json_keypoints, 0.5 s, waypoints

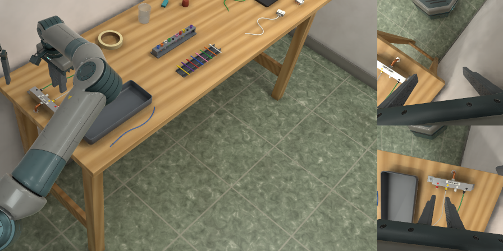R 699 -302 106, 4 0 -100, 68 74 3, 26. L 720 -58 100, 0 0 -100, 0 100 0, 128. Camera -481 -541 1379, 62 -12 -77, -4 -99 12
{"right": {"points": [693.9, -301.7, 225.9, 683.1, -319.0, 105.4, 714.2, -285.1, 106.6]}, "left": {"points": [720.7, -58.1, 220.2, 720.3, 16.2, 100.4, 720.4, -131.8, 100.0]}}

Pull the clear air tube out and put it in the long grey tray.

{"right": {"points": [694.2, -302.1, 225.7, 683.3, -319.5, 105.2, 714.4, -285.6, 106.3]}, "left": {"points": [720.5, -57.9, 190.2, 720.3, 16.2, 70.3, 720.4, -131.8, 70.1]}}
